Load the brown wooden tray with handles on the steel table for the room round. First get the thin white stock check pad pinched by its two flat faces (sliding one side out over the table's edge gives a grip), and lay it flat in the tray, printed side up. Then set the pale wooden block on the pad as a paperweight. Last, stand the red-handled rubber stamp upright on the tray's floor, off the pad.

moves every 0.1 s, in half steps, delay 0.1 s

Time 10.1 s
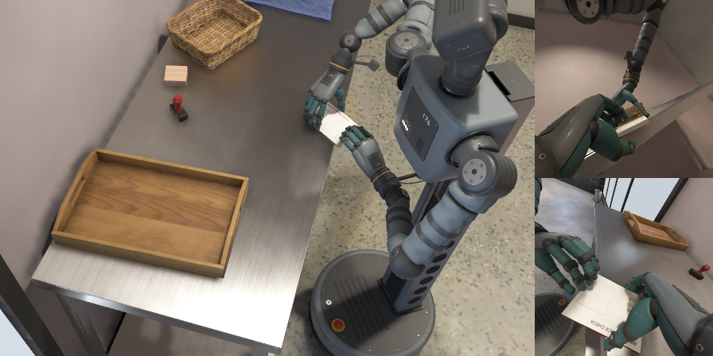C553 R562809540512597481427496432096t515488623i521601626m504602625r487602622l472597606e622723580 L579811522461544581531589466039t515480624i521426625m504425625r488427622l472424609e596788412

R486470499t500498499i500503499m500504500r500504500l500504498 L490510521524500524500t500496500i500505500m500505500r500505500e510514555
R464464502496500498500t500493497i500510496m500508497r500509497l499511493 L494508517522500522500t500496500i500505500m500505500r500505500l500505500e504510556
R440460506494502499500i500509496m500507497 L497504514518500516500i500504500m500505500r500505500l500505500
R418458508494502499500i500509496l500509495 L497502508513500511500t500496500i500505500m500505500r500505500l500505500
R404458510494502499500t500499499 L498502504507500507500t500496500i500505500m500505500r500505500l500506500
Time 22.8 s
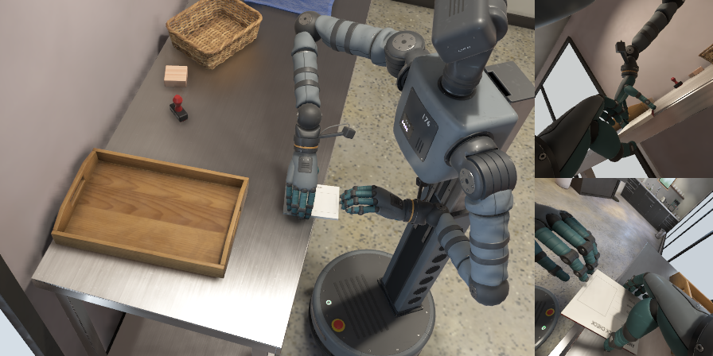C553 R544809469503600498491498400096t515488623i520599625m504600625r487597621l473592608e543743558 L571810465415553508553585495044t515483625i521423626m504423625r487422622l472421609e639786397

R502502500
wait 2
Rt500506502i500497501m500499500l500502499 L494502501500500502500t500497500i500503500m500502500r500503500l500502500
R502500500t500502501i500499500m500499500r500499500l500501500 L484504502501500506500t500494499m500501500r500507500l500506500
R502496500t500499500i500501500m500501500r500501500 L476506504500500516500t500497500m500502500r500502500l500502500
R502492502t500499499m500502500r500502500l500502499 L472510505500500524500t500495500i500506500m500505500r500505500l500505500
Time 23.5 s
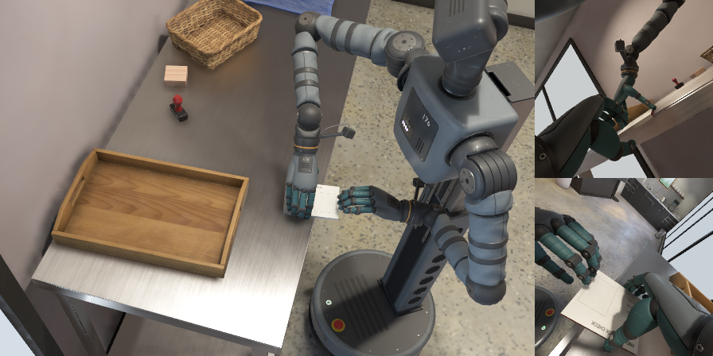C553 R544809469503600498491498400096t515487623i520599625m504600625r487597621l473592608e543743558 L569810466414550508550587495039t515480624i521426626m504425625r487427622l472425609e638787398

R499480506t500497498i500502500m500503500r500503500l500502499 L472510503503500530500r500504500l500504500
R495468511500502500500t500494497i500505499m500506500r500506500l500505498 L476508502503500532500t500496500i500506500m500505500r500506500l500505500
R487460527502506502500t500492496i500511496m500511497r500514498l499511495 L482506502503500530500t500496500i500506500m500505500r500506500l500505500
R475452547502510502500t500496497m500509497r500513497l500510495 L488506501502500524500t500496500i500506500m500505500r500506500l500505500
R464448564502514502500t499500499l499512493 L492504501502500516500t500496500i500506500m500505500r500506500l500505500
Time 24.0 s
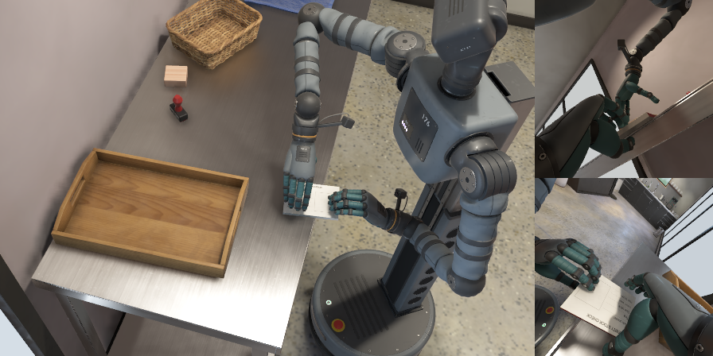C553 R541801473502600498488499401096t516480619i521608623m504609624r487608620l472600604e545739561 L561812467403524509524597497026t515475624i521434626m504432625r487434622l472431609e630792405

R455450577502518504500t499500499i501496502m500496502r501497502l500497502 L494502501501500510500t500495500i500506500m500505500r500506500l500505500
R450458581503522506500t500505503i500490504m500489503r501490503l500495503 Lt500495500i500506500m500505500r500506500l500505500
R446470584505526506500t500506504i500487504m500488503r500488503l500491505 L500500500500500502500t500495500i500506500m500505500r500506500l500506500
R440480584505532506500i500490502m500489501r500489501l500497501 Lt500495500i500507500m500505500r500506500l500506500
R436486587507536507500t500506503m500495500r500495500l500497501 L502500498t500495500i500502499m500505500r500506500l500506500
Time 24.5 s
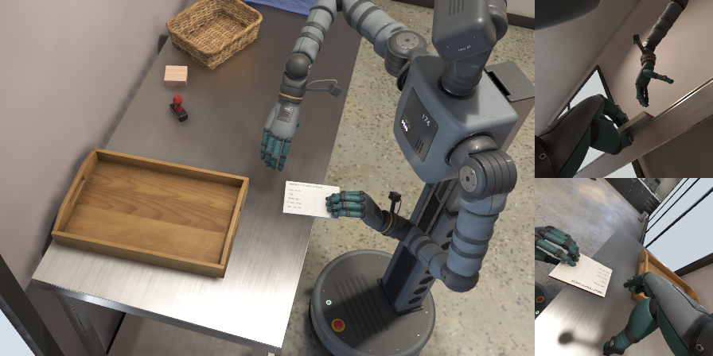C553 R527790496498600501467500405096t515485622i521600625m504601626r488602622l472599605e561732576 L560812467402517509517599498011t515468625i521443626m504440625r487443622l472439609e627793408

R437490589507538507500t500510503m500497500r500497500l500499500 Lt500495500m500505500r500505500l500506500
R437490589507538507500t500503501m501500500 Lt499500500m500505500r500502499l501505500
R435490591507536507500t500511503i500494501m500496500 Lm500505500
R437490589505536508500t500504500i500499500m500499500 Lt500491497i499503499m500501499r501502499
R437490589505538508500i500501500 Lt502480493i499508497m501502498l500501500
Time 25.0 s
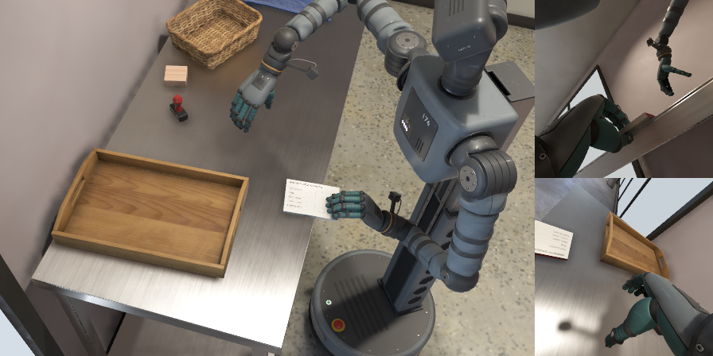C553 R508787521493599508436501423085t515495625i521594626m504595625r488597622l472597606e572729582 L560812467402517509517599498008t515467625i521444625m504445626r487447622l473447609e627793408

R437490589507538507500t500500499i500503499 Lt503472489i499512495m501505496r501503499
R434492587507536509500t500503501i500498500m500499500 Lt503474489i499514494m501507496r501504498
R434494583507536509500t500512502i500493501m500497500 Lt502475490r500505498
R431500577507536507500t500500499i500501500m500501500l501498501 L502496500
R427506570505534508500t500497499 L502488498
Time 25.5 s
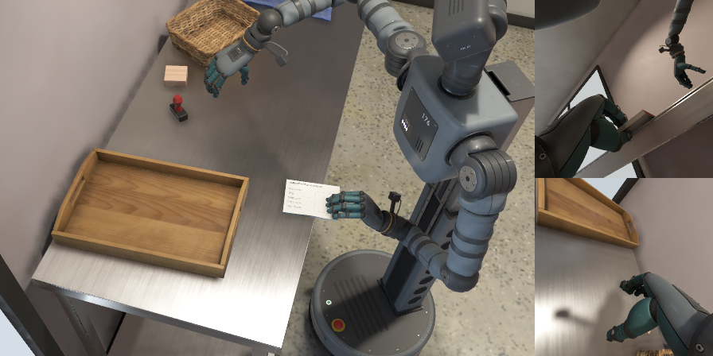C553 R489786546490598516413499450075t515503626i521592626m504594626r488597622l472597606e573729582 L560812467402517509517599498003t516463624i520444625m505444625r487447622l473447609e627793408

R420516562505532508500 L502476498500500498500
R417522557507532507500e439506472 L500468498500500496500
R417524555507532507500e434504462 L496458498499500494500
R415522553505530510500e431508455 L492448501499500492500e501492474
R419524550505528508500 L490444501499500488500e501494474
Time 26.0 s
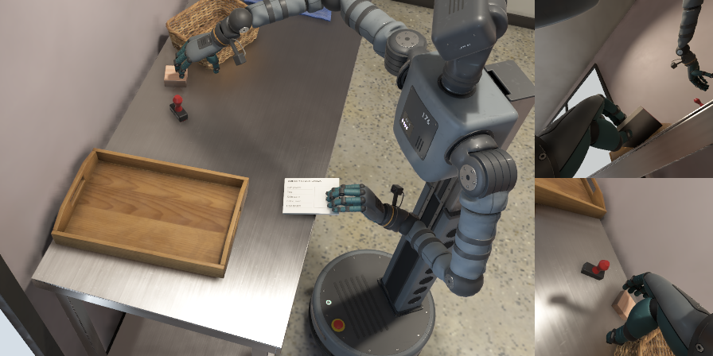C553 R466791564491597523402496479084t515497625i521596626m504596626r488597622l473595606e559731575 L559803467403521509521598497003t516462624i520443625m505445625r487448621l473447609e628790404

R426520546505526508500 L490444501499500486500t501477490i500516493m500507497
R447516533505520508500 L492456499499500490500
R466508520505514506500 L498472500501500494500
R485502508 L502486500
R498500500
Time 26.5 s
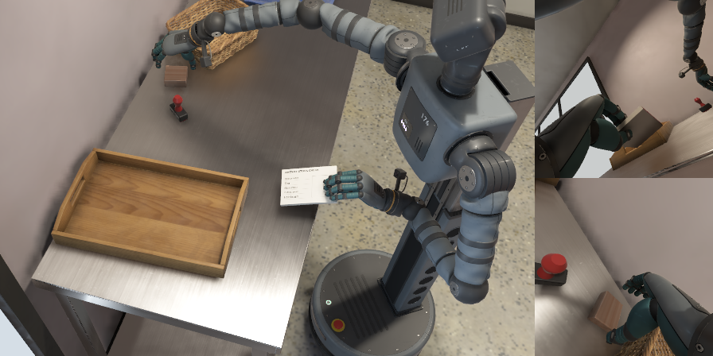C553 R450796574491596528400492499084t515497625i521596626m504596626r488597622l473595607e544735561 L556792467405531509531595497003t516462624i521443625m504445625r487448621l473447609e629789399

hold
hold
hold
L502498498
R506498495
R506496495
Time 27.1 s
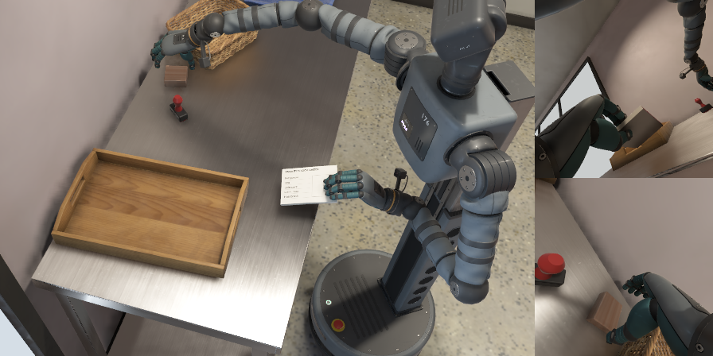C553 R450796574491596528400491498084t515497625i521596626m504596626r488597622l473595607e543736560 L556792467405531509531595497003t516462624i521443625m504445625r487448621l473447609e629789399

Lt500478491r501504498
R506496497
hold
R504498498
L498496498
